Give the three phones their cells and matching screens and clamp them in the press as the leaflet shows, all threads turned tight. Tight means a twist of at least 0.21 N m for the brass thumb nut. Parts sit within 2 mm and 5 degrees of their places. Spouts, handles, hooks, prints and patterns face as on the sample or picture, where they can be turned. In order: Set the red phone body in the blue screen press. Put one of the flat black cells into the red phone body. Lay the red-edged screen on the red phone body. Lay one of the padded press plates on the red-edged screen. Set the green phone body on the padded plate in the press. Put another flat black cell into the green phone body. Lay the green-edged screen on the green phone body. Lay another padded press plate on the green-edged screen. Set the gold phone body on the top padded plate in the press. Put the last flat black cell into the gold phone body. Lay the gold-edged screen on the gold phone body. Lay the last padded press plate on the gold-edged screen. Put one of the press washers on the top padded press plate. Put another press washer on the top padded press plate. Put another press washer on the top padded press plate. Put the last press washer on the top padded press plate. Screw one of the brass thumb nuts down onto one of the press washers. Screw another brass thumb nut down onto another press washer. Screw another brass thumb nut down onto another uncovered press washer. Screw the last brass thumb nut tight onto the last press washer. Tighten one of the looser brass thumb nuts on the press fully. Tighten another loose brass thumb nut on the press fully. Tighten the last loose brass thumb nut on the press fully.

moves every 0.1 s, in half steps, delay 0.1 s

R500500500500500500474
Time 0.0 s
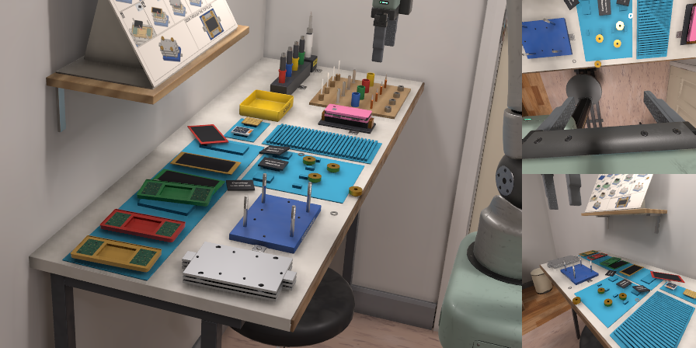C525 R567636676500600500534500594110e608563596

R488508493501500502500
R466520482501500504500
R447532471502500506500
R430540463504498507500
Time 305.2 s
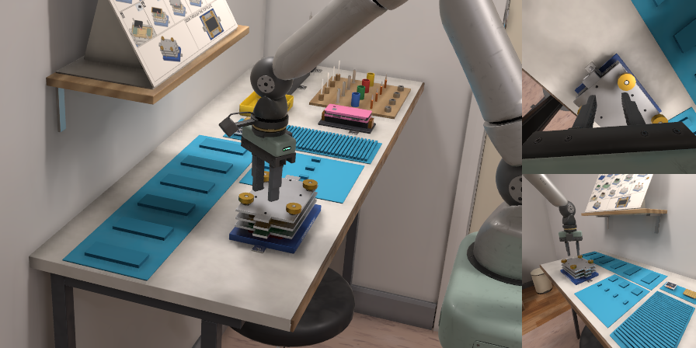C525 R508691617500600500434500576040e574573595

R477500508498392501500
R477500508501392502500
R479500506501392502500
R479500508500392500500
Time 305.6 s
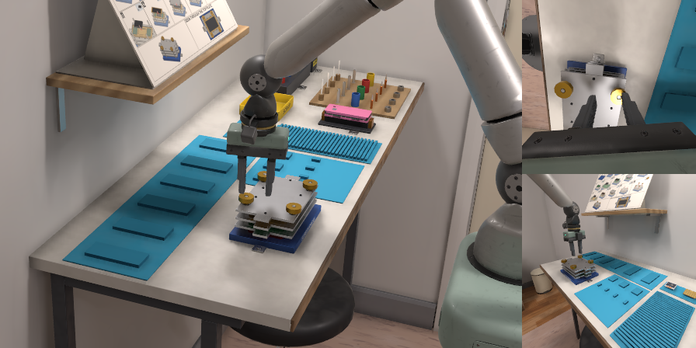C525 R503691619500600500400500503040e573576603

R481502507500392500500
R485506504500394500500
R494516502500396500500
R498520501498404501500
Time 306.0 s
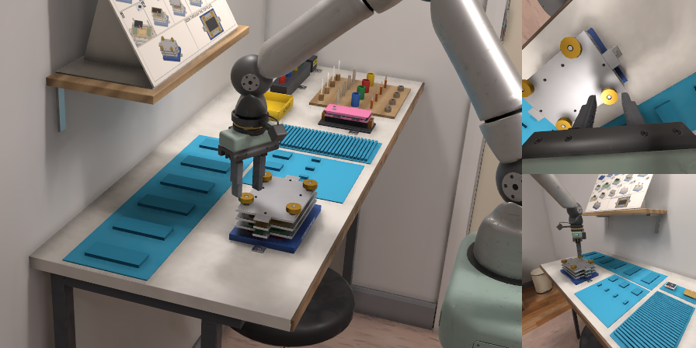C525 R500692620500600500430500429040e573580611

R500516500498418501500
R500512500501438502500
R500510500501460502500e508516531
R500506500500478500500e508516531
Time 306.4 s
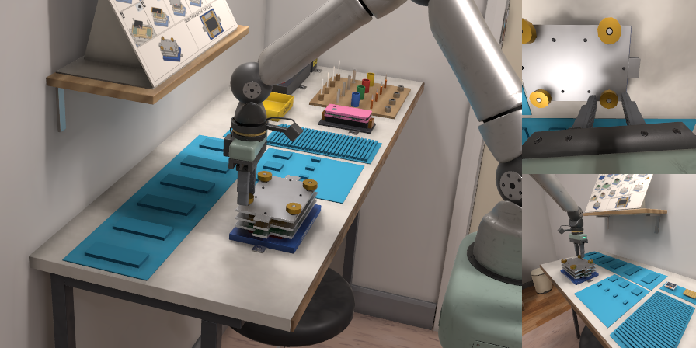C525 R500695620500600500481500402040e574584619

hold
R499500498500498500500
hold
hold
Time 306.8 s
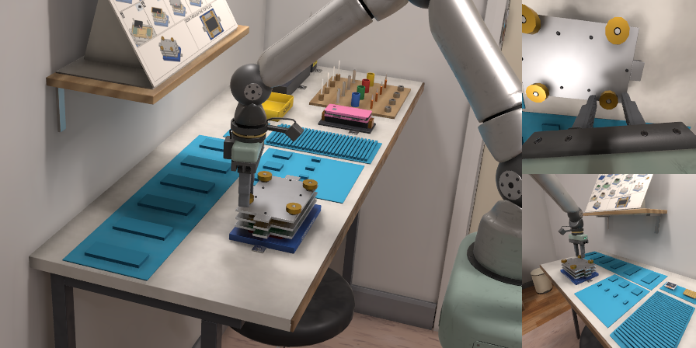C525 R500696620500600500486500401040e574585621

R502500499500500500478
hold
hold
hold
R500500500500526500500
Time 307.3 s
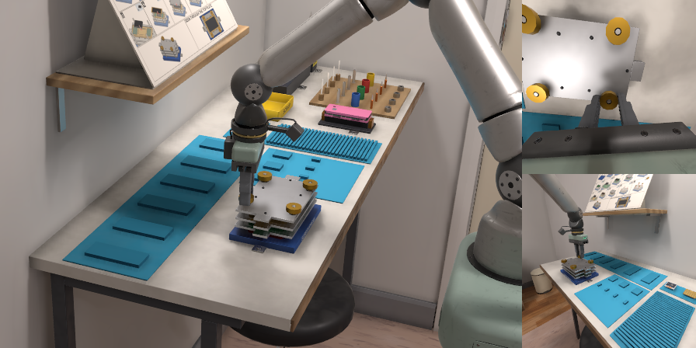C525 R500696620500600500486500401028e574585621

R500500500500572500500
R500500500500604500500
R500500500500612500500
R500500500500612500500
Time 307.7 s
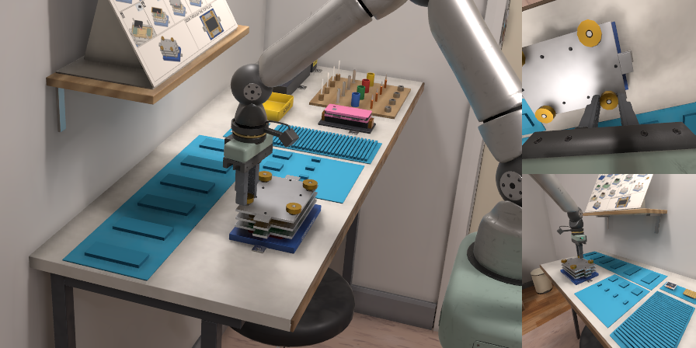C525 R500696620500600500442500418028e573583617

R500500500500612500500
R500500500500612500500
R500500500500612500500
R500500500500612500500
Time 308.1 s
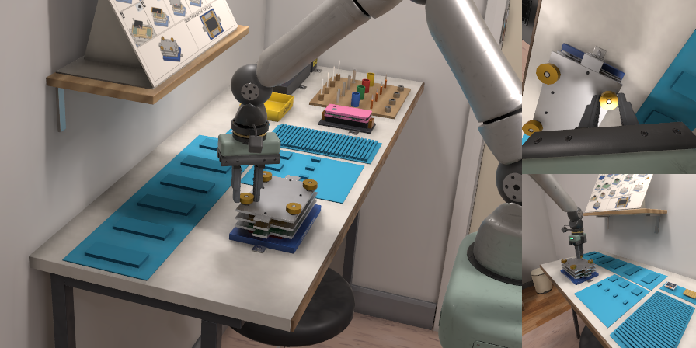C525 R500696620500600500400500490028e570581609

R500500500499612498500
R500500500499612498500
R500500500500612500500
R500500500500612500500
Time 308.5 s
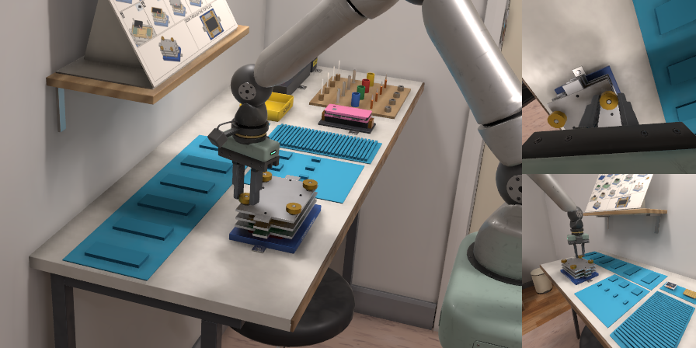C525 R500696620500600500436500576028e566579600

R500500500500614500500
R500500500500614500500
R500500500499612498500
R500500500499612498500
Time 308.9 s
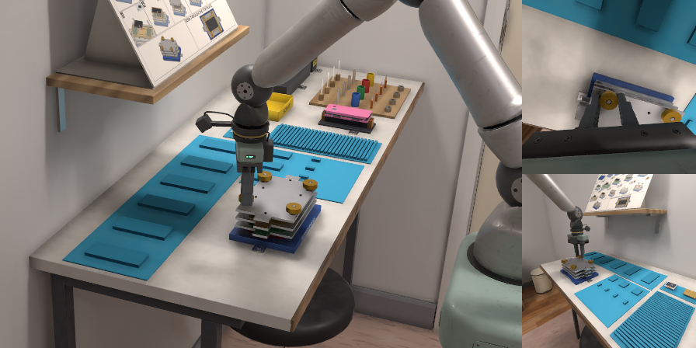C525 R500696620500600500506500600028e564579595

R500500500500612500500
R500500500502612499500
R500500500500612500500
R500500500500612500500
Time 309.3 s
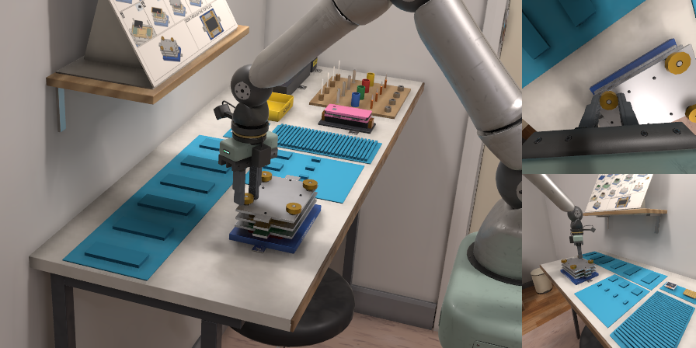C525 R500696620500600500579500561027e561579588

R500500500500612500500
R500500500500614500500
R500500500500614500500
R500500500500612500500
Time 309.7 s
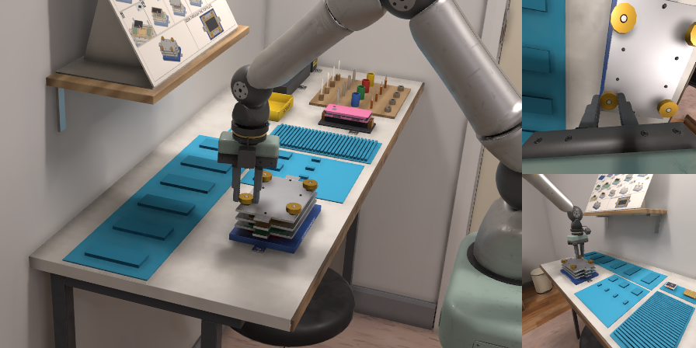C525 R500696620500600500598500479027e558580581

R500500500500612500500
R500500500499612498500
R500500500499612498500
R500500500500612500500
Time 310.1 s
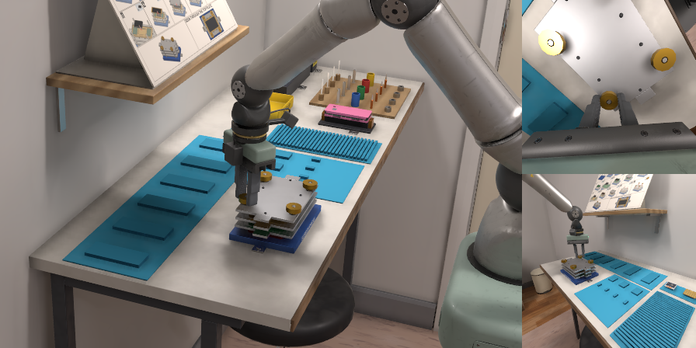C525 R500696620500600500548500412027e555582574

R500500500500612500500
R500500500500612500500
R500500500500614500500
R500500500500588500500e479526460
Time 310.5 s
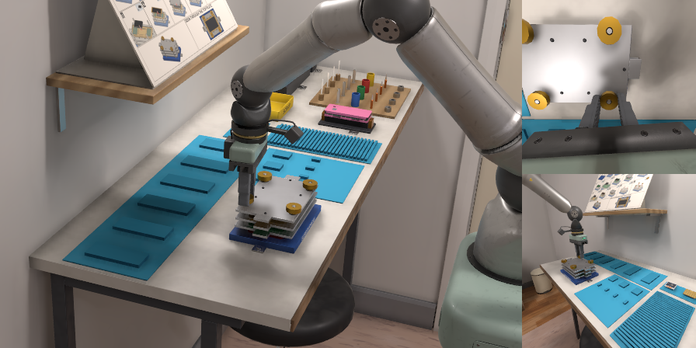C525 R500696620500600500465500406027e551586566

R500500500500542500500
hold
hold
R500500500500500500510
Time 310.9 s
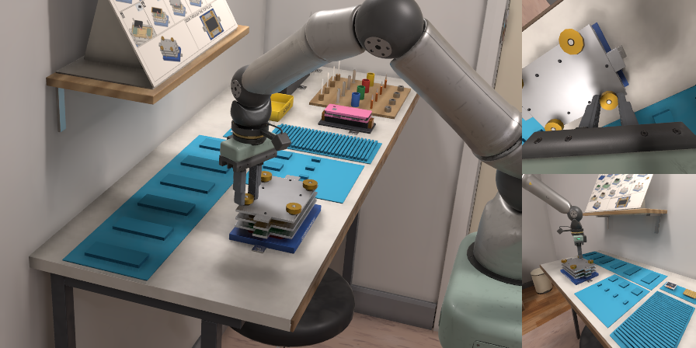C525 R500696620500600500431500428027e548589561

R500500500500500500509
hold
hold
R500500500500492500500
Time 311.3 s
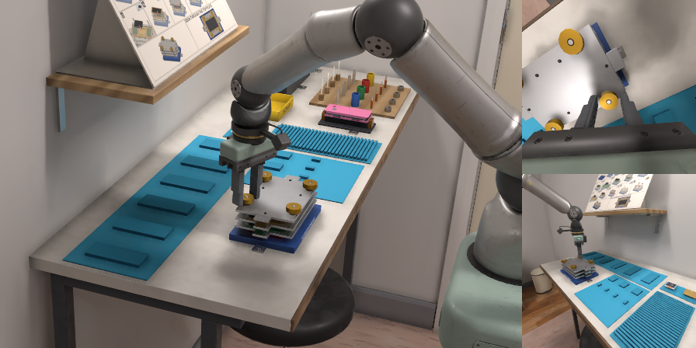C525 R500696620500600500431500428036e548589561

R500500500500454500500
R500500500500416500500
R501500502500400500500
R500500500500396500500
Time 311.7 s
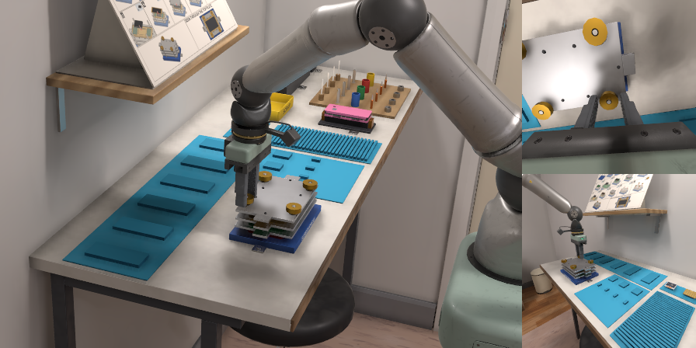C525 R500696620500600500468500405036e550587564

R500500500500396500500
R500498500500398500500
R500500500500398500500
R500500500500396500500
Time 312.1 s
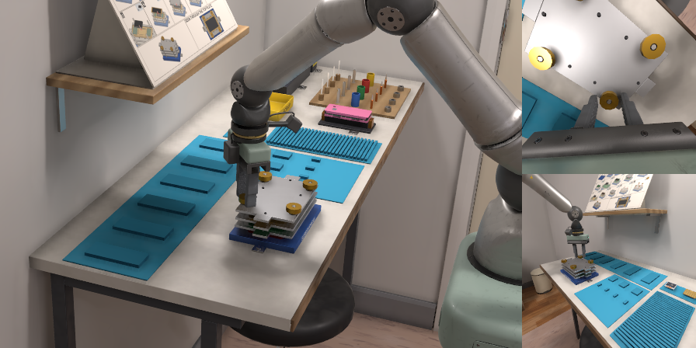C525 R500696620500600500544500410036e554583571

R500500500500396500500
R500500500500396500500
R500500500500396500500
R500500500500398500500
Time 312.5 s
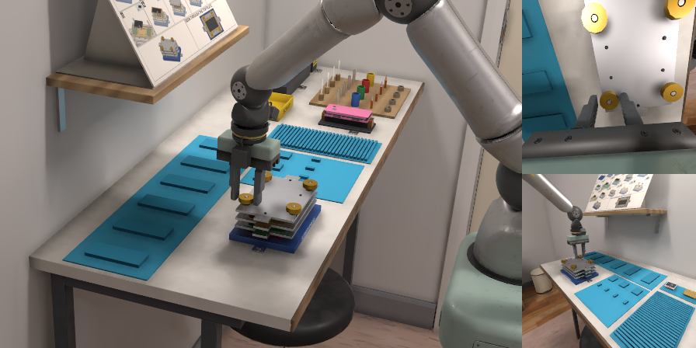C525 R500696620500600500595500470036e557581578

R500500500500398500500
R500500500500396500500
R500500500500396500500
R500500500500396500500
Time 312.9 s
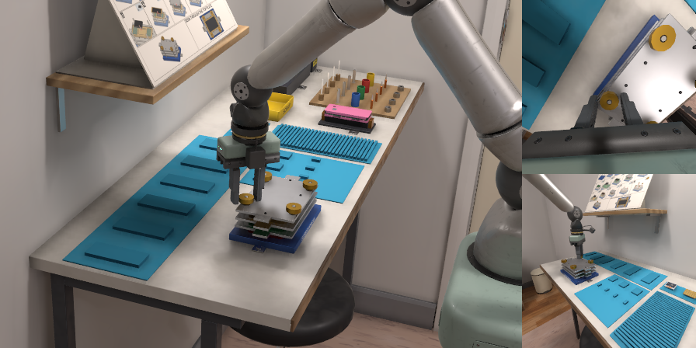C525 R500696620500600500588500547036e560579585

R500500500500398500500
R500500500500398500500
R500500500500396500500
R500500500500404500500
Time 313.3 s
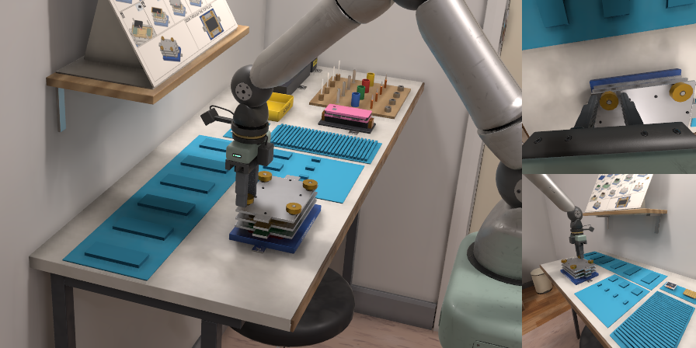C525 R500696620500600500529500596036e563579592

R500500500500440500500
hold
hold
hold
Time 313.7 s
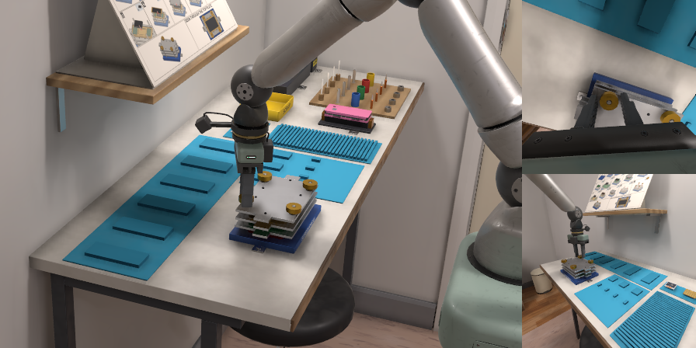C525 R500696620499600500492500600036e564579595

R500500500500500500482
hold
hold
hold
R500500500499508498500
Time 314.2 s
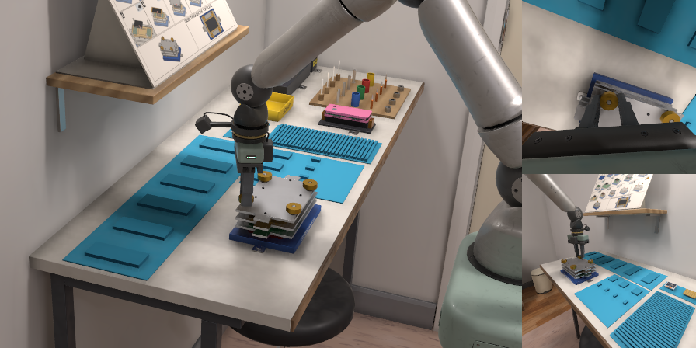C525 R500696620500600500493500600027e564579595

R500500500499548498500
R500500500500588500500
R500500500500606500500
R500500500500610500500
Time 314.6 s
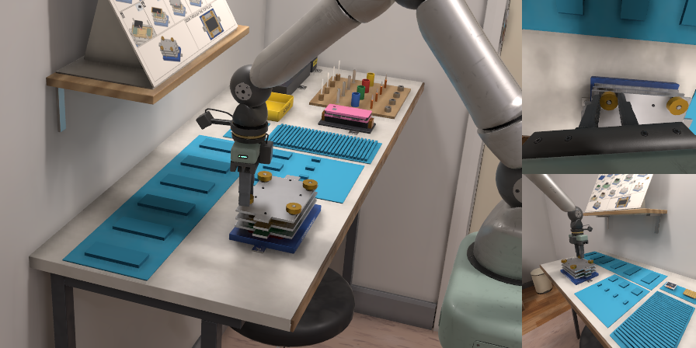C525 R500696620500600500527500596027e563579593

R500500500500610500500
R500500500500610500500
R500500500500610500500
R500500500500610500500
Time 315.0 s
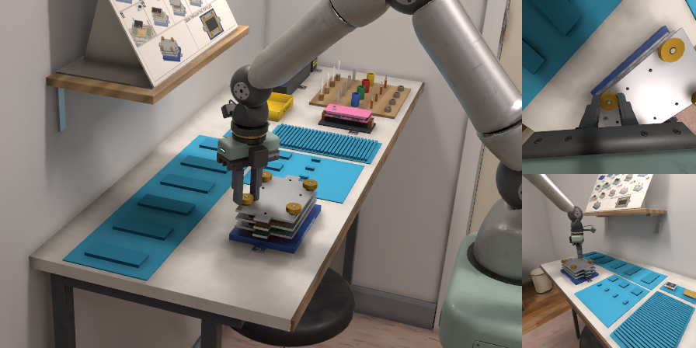C525 R500696620500600500590500545027e560579586

R500500500500612500500
R499500498500604500500
R499500498500564500500
R499500498500522500500
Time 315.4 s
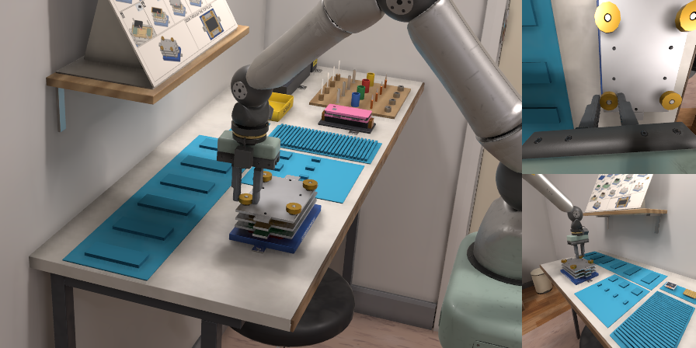C525 R500696620500600500594500465027e557581579

hold
hold
R499500498500542500500
R499500498500586500500
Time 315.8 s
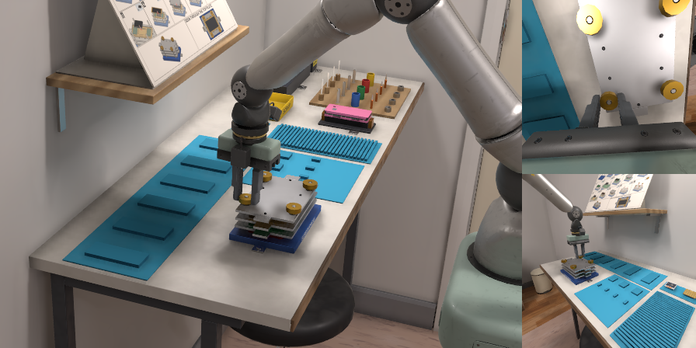C525 R500696620500600500590500456027e557581578

R500500500500604500500
R501500502500600500500
R501500502500562500500
R500500500500522500500
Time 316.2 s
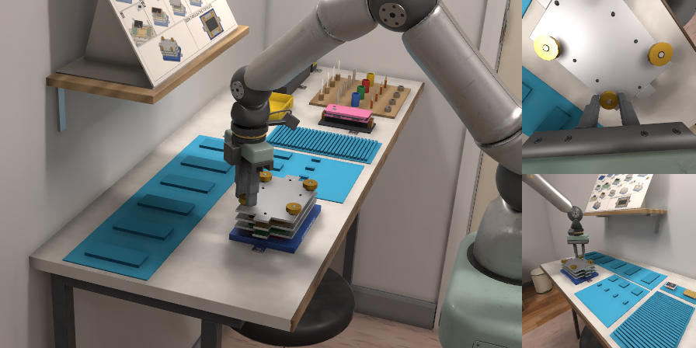C525 R500696620500600500541500409029e554583572

hold
hold
R500500500500518500500e493506487
R500500500500536500500
